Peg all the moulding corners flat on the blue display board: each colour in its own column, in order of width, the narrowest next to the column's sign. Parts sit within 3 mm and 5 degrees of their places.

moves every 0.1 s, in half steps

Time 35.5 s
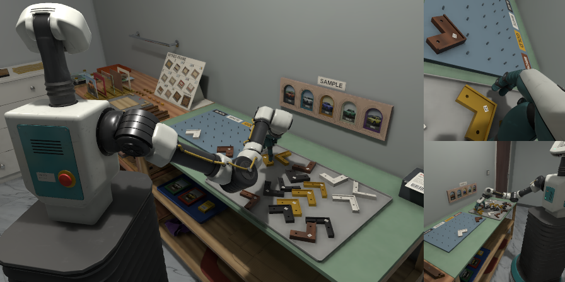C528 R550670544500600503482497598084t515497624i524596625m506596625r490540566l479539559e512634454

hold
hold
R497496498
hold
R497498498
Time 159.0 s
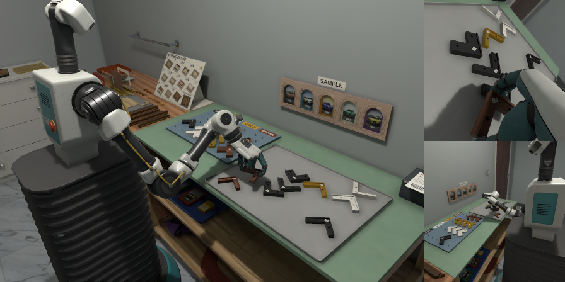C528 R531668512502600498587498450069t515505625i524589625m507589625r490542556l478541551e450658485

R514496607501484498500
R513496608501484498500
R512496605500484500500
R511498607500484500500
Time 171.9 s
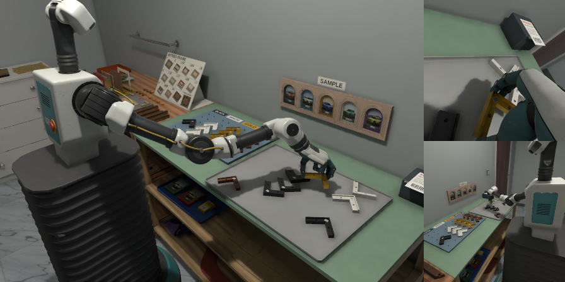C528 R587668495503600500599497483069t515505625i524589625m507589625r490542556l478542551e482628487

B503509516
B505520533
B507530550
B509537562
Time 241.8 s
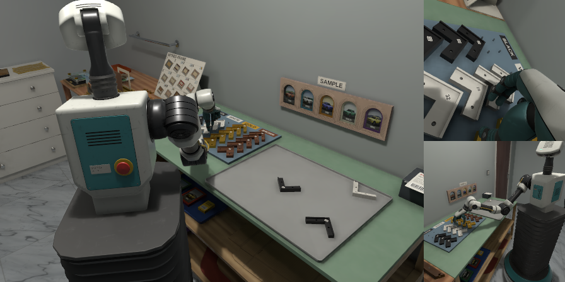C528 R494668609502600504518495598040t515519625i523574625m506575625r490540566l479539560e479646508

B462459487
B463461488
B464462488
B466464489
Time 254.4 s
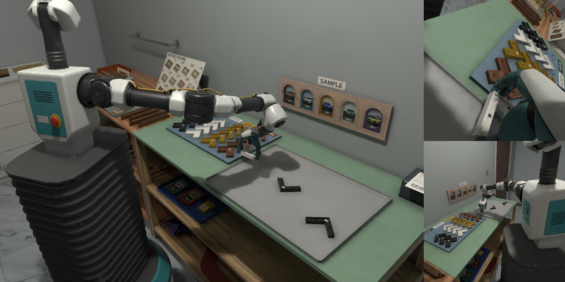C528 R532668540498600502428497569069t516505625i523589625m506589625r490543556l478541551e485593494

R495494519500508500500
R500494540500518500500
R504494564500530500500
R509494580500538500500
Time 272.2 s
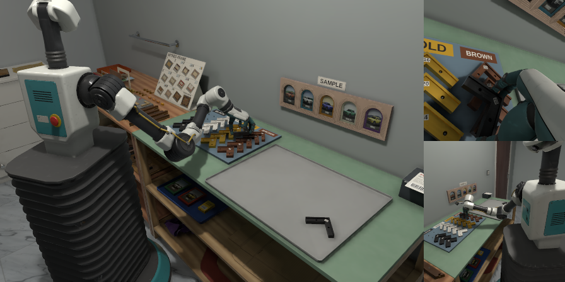C528 R527668592502600500599498510069t515505624i523589625m506589625r490543556l478542551e461647523

R459496570500458500500
R460496568501458498500
R459496570501458498500
R459496570502460501500
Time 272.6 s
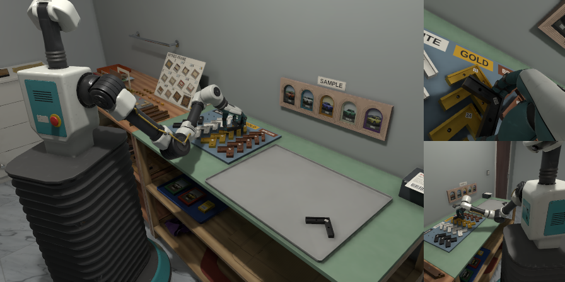C528 R519668607503600501592497539069t515505624i523589625m506589625r490543556l478542551e456650532

R458496568502460501500
R458496568500460500500
R456496570501458498500
R456494570503458500500
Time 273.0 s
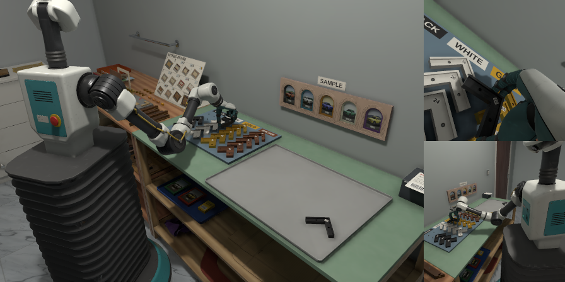C528 R511668621502600502577497564069t515505624i523589625m506589625r490543556l478542551e451651542

R456496570503458500500
R455496569500460500500
R455496569500460500500
R453494567500458500500
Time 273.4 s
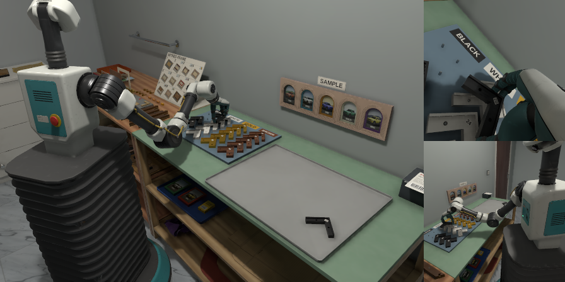C528 R502668636501600502555498583069t515505624i523589625m506589625r490543556l478542551e447649552

R453496567501458498500
R454496566503460500500
R453496565502460501500
R453494565500460500500
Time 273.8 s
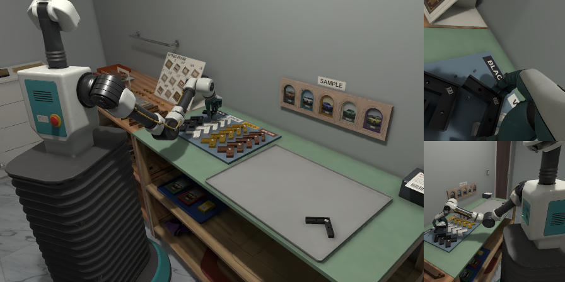C528 R493668650500600503529497596069t515505624i523589625m506589625r490543556l478542551e443645562

R457498560500462500500
R463506548503470500500
R474510531503480500500
R486510512
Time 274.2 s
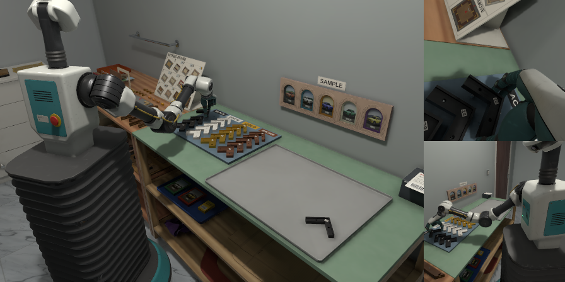C528 R486670659500600503511497599069t515505624i523589625m506589625r490543556l478542551e441640570

R496502502500498500500
hold
R498496499
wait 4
R501496498
hold
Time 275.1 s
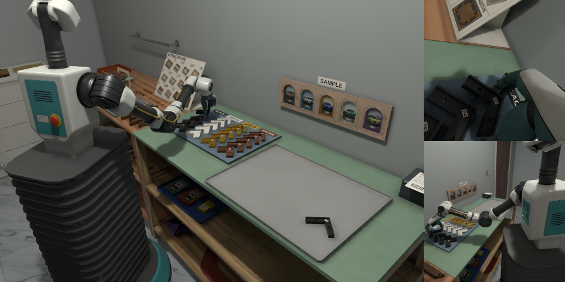C528 R487670659500600503510497599069t515505624i523589625m506589625r490543556l478542551e441640570

R501496498
hold
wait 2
R497506500
R499516502499500502500
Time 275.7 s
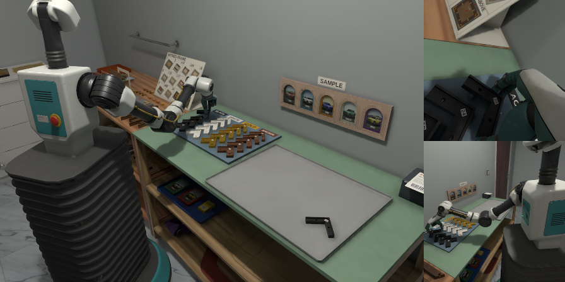C528 R487671659500600503510497599069t515505624i523589625m506589625r490543556l478542551e441640570

R499520502
R500514500
R497512498
R497512498
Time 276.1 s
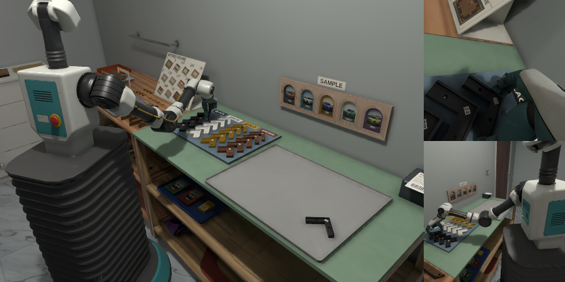C528 R487675659499600503511498599069t515505624i523589625m506589625r490543556l478542551e441640570

R497510498
hold
hold
R498508499
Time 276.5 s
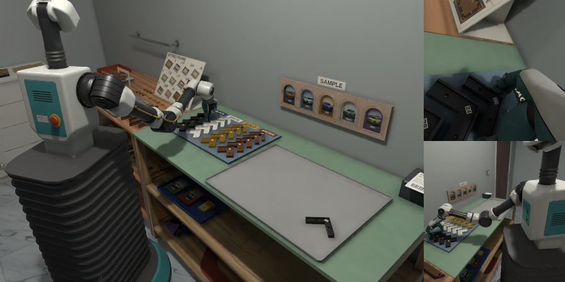C528 R487676659499600503511497599069t515505624i523589625m506589625r490543556l478542551e441640570

R498512499
R497516498
R497516498
hold
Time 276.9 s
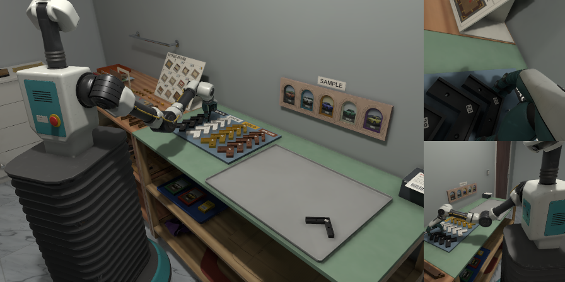C528 R487677659499600503511497599069t516505624i523588625m506588625r490543556l478542551e441640570

hold
R497506498t501529497i499486500m500486499
R497500498t500510500i500495500m500495500
Rt500499500i500501500m500501500
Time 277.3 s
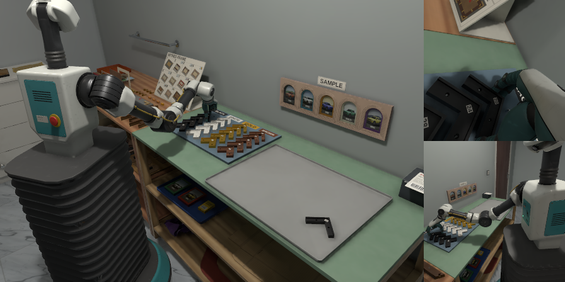C528 R488677659499600503511498599070t516504624i523589625m506589625r490543556l478542551e441639570

Rt500497500i500503500m500503500
R495498496t500496500i500505500m500505500
R495492496t500493500i500508500m500508500r500500503l500498504
R497482498t500493500i500504500m500504500r500499504l500499503
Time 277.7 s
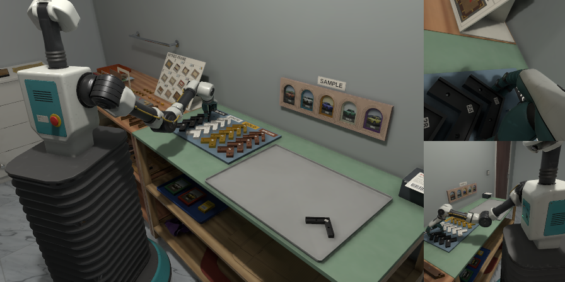C528 R487677659499600502511498599081t515499624i523595625m506595625r490543557l478541552e441640570

R498468499t500497500r500498507l501498505
R498456499t500501500l500500503
R498452499t500502500r500501503l500500503
R497466498r500500502l500500502
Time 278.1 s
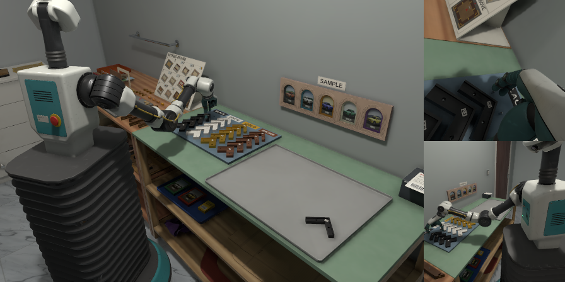C528 R487670659499600503510497599084t516497624i523596625m506596625r490541563l478540557e442639570

Rr500500502
Rt499501500l500500501
Rr500499501l500500501
hold
B500498498
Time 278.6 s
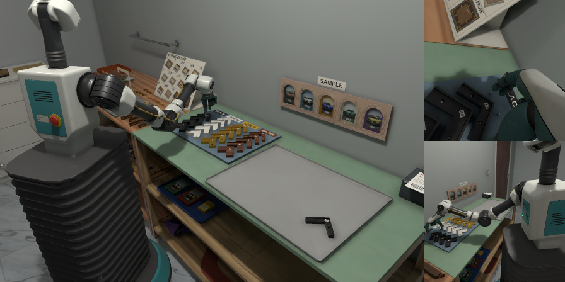C528 R487669659499600502511498599083t515498624i523596625m506596625r490540566l478540559e442639571

Rl501499501 B499493491
B497485481
B495477470
B493469460
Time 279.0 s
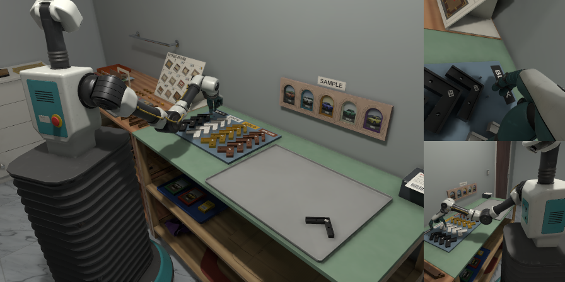C528 R498668650500600502515498599083t515498624i523596625m506596625r490540566l479539560e449639563

B492463453
B490457446
B489453440
B488450435
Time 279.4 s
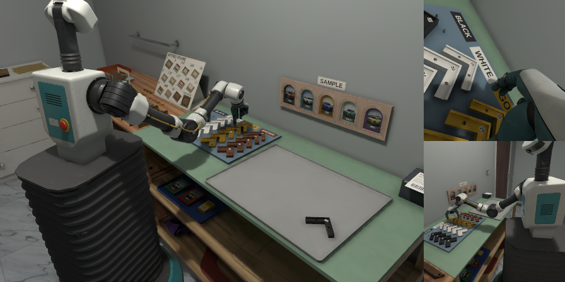C528 R530669617500600503530498595083t515498624i523596625m506596625r490540566l479539560e468639539

B487448432
B487447432
B487448433
B488451436
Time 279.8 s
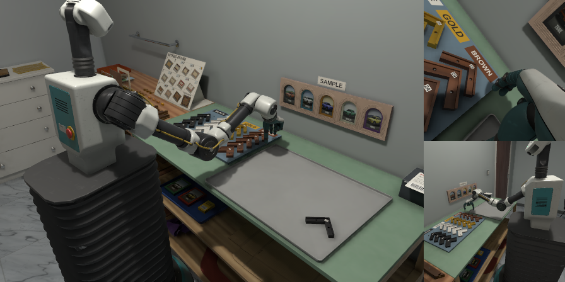C528 R562669568500600503548498588083t515498624i523596625m506596625r490540566l479539560e486639505

B489455441
B490459447
B491464454
B493470462
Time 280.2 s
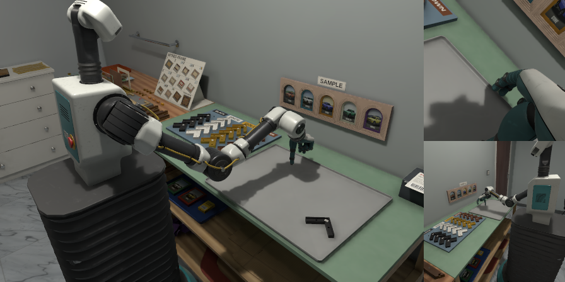C528 R581669526500600503561498579083t515498624i523596625m506596625r490540566l479539560e495639475

B495478471
B497486482
hold
hold
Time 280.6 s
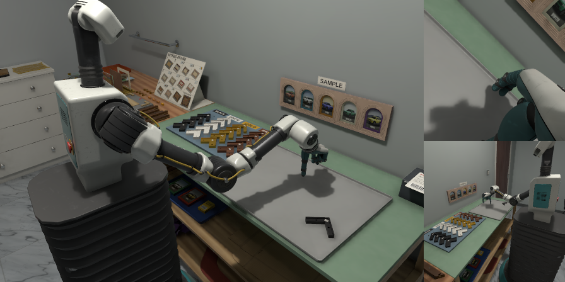C528 R586668509501600503566497575083t515498624i523596625m506596625r490540566l479539560e498639464

hold
hold
hold
hold
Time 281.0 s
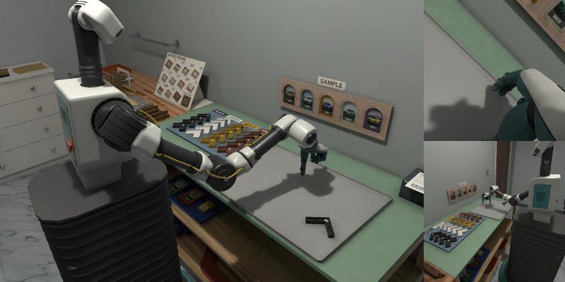C528 R585668510501600502566498575083t515498624i523596625m506596625r490540566l479539560e498639464

R498496499
hold
hold
hold
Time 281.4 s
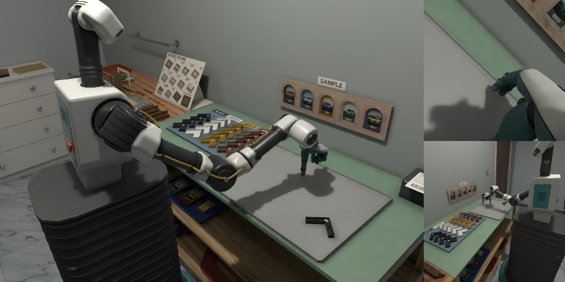C528 R586668510501600502566498575083t515498624i523596625m506596625r490540566l479539560e498638464

hold
R500494477500494500500
R502494448500486500500
R505496418500478500500
